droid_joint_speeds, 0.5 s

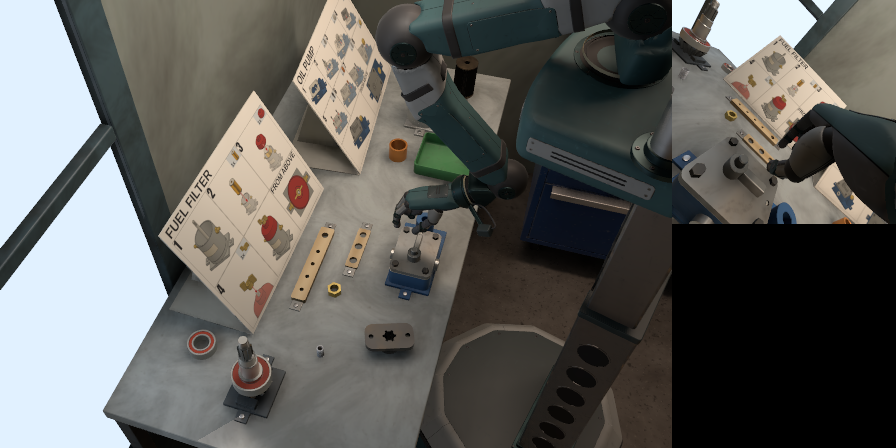R joints -23 101 120 -98 0, 328 131 115, 31 13 -94, 86 37 34, 13, tips 15 27 124, 15 67 126, 6 43 74. Torso joints 981. Camera -69 938 1207, 37 -52 -77, -83 -56 -2

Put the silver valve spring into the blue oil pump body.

[-0.51, 0.03, -0.35, 0.10, 0.01, 0.87, 0.000, 0.000, 0.000, 0.000, 0.000, 0.000, 0.000, 0.000, 0.000, 0.000]
